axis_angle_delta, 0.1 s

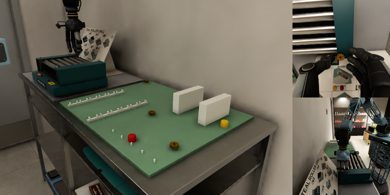R 759 209 174, 0 -1 -100, 46 89 0, 38, tips 0 -32 176, 30 28 178, 0 29 178, -30 29 178. Base. Camera -227 -853 384, 81 47 -36, 50 -86 0

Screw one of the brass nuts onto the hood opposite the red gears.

position: 0.0 0.0 0.0; rotation: 0.01 0.02 1.00 25.0; gripper: 3.8; thumb: 0.0 0.0 0.0; index: 0.0 0.0 0.0; middle: 0.0 0.1 0.0; ring: 0.0 0.0 0.0
base: 0.0 0.0 0.0
